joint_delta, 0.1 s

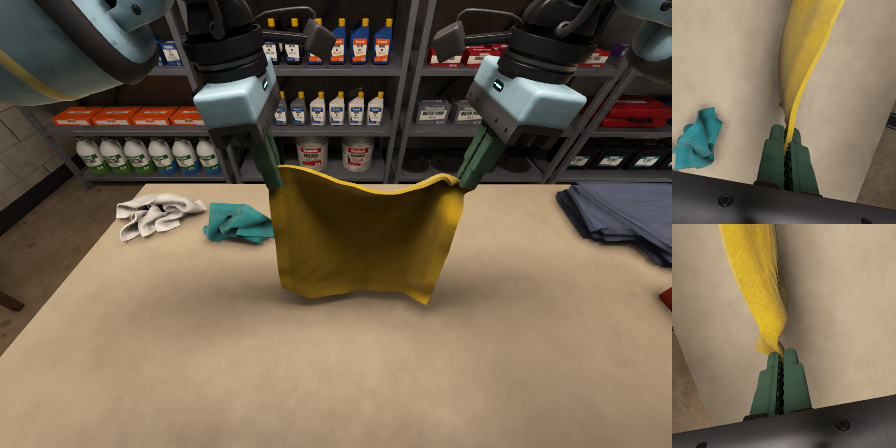R joints 136 42 -85 102 -67 98 -25, 463 -172 1140, 1 13 -99, 100 0 1, 3. L joints 128 27 -75 98 -73 101 -15, 462 79 1141, 1 -13 -99, -100 0 -1, 3. Torso joints 427. Base. Head 0 46. Camera 184 0 1338, 70 0 -72, 0 -100 0

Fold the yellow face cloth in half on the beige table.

R504536503558512496522497 L499508506552512491544502 B500500500
